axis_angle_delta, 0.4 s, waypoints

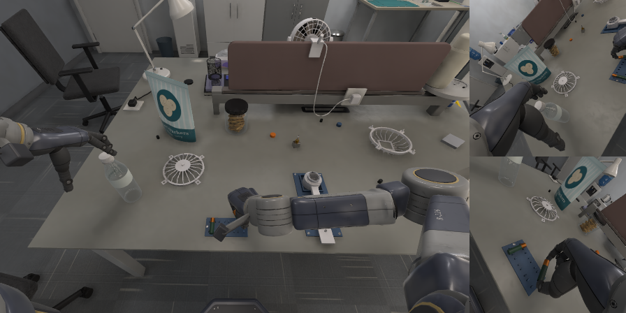R 383 -10 56, 0 0 -100, 89 45 0, 29, tips 15 15 124, 15 75 125, 6 44 65, -9 41 57, -21 40 52. L 408 337 254, 0 0 -100, -91 42 0, 96, tips 15 12 123, 21 -106 124, 4 -106 125, -13 -107 122, -28 -104 102. Base. Head 0 48. Camera 112 1 625, 67 0 -75, 0 -100 0

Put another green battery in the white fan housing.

right position: 0.5 -5.4 0.7; rotation: 0.00 0.01 1.00 29.4; gripper: 1.4; thumb: 0.1 1.5 -0.2; index: 0.2 -1.5 -0.3; middle: 0.0 0.1 -0.3; ring: -0.1 0.1 -0.1; little: 0.0 0.1 0.0
left position: 0.0 0.0 0.0
base: 0.0 0.0 0.0
